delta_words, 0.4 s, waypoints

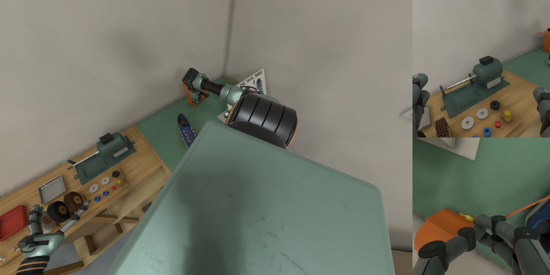R -47 620 686, 10 92 38, -41 38 -83, 0, tips 0 -3 144, 12 2 145, -12 1 145. L -537 574 59, -20 19 96, 97 20 16, 126, tips 0 75 145, 12 -74 147, -12 -74 147. Base. Head -62 57. Camera 1649, 0 84 54, 100 0 0

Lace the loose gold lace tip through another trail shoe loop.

R left 10 up 112 away 41 tipaway 13 ccw 1 tipright 4t500516491i500488494m500488494 L right 0 tipaway 0 E501500
